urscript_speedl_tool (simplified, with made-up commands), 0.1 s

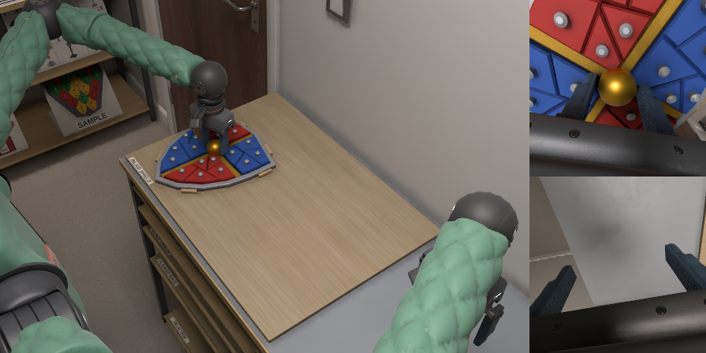R 286 813 522, 0 100 0, -59 0 81, 110. L -143 1034 1174, -1 100 0, -81 0 59, 51. Base. Camera 1084, -1 70 71, 100 1 0

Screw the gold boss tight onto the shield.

right: speedl(in_tool([0.000, 0.000, 0.000, 0.00, 0.00, 0.00]), a=5)
right: rq_move(0)
left: speedl(in_tool([-0.003, 0.000, -0.003, -0.01, -0.03, -2.05]), a=5)
left: rq_move(137)
set_base([0.000, 0.000, 0.00])
